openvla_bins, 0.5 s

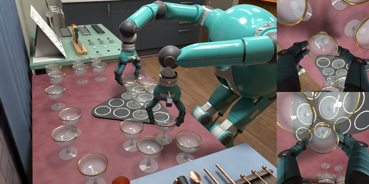R -48 -61 1067, -2 88 48, -77 29 -57, 74, tips 0 -47 145, 12 44 147, -12 44 147. L 94 99 802, -1 87 50, -100 -5 7, 73, tips 0 44 146, 12 -45 147, -12 -45 146. Base. Camera 1290, 1 -87 -49

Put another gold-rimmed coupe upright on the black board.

129 112 123 128 130 129 187 128 121 128 128 136 128 128 136 128 128 128 128 128 128 128 117 128 126 128 128 130 128 128 131 128 128 128 128
